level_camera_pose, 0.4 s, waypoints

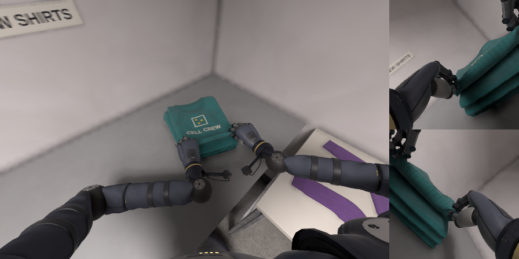R 173 510 422, -20 72 66, -47 -66 58, 0, tips 23 47 121, 20 62 127, 5 56 125, -13 50 121, -28 52 109. L -28 508 355, -25 72 65, 10 69 -72, 0, tips 16 -43 122, 21 -58 127, 2 -56 126, -13 -49 122, -27 -49 110. Base. Head -9 49. Camera 613, 0 75 66, 100 0 0
R543627356480572566453434558000t500500500i500500500m500500500r500500500l500500500 L493627339475572565510569428000t500500500i500500500m500500500r500500500l500500500 B500500500 E500500

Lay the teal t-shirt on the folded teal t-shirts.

R544629354480572567453433558000t498527483i500473488m500490494 L493629337475572565510569428000t505467481i498527488m502514493r500501499
